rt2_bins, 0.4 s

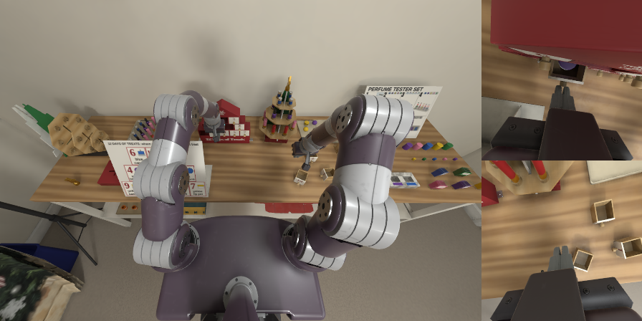R 459 -271 153, 35 1 -94, 0 -100 -1, 3. L 594 123 137, 25 0 -97, 0 -100 0, 3. Base. Head 0 57. Camera 13 -1 788, 54 0 -84, 0 -100 0

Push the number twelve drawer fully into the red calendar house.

0 128 128 128 128 128 128 237 147 128 127 128 128 128 237 128 128 128 128 128
